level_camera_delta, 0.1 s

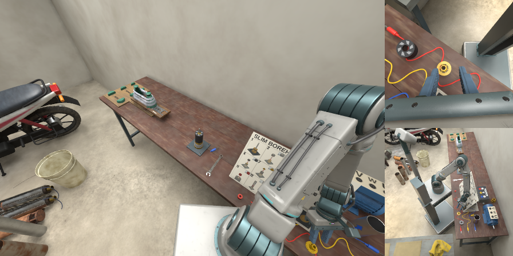R 494 699 61, 0 86 -51, -100 0 -1, 38. Base. Camera 794, 0 73 69, 100 0 0

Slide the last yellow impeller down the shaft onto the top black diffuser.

R515516482500503500500 B500500500
